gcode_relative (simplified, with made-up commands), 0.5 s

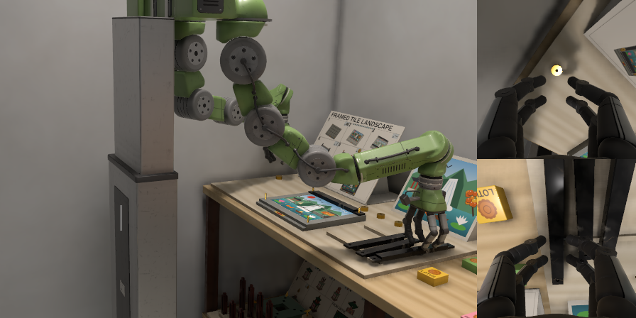R 524 -422 53, -1 0 -100, 4 100 0, 30, tips 18 -23 146, 18 22 146, -18 23 147, -18 -23 146. L 565 388 95, 0 0 -100, 61 -79 0, 33, tips 18 25 147, 18 -24 147, -18 -25 147, -18 25 147. Base. Camera -560 -1414 581, 45 86 -22, 89 -46 3

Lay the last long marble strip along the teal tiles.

T1 G91 G1 X0.1 Y0.0 Z-11.3 A0.0 B0.0 C0.0 S29.9
T2 G91 G1 X0.0 Y0.0 Z0.0 A0.0 B0.0 C0.0 S32.5
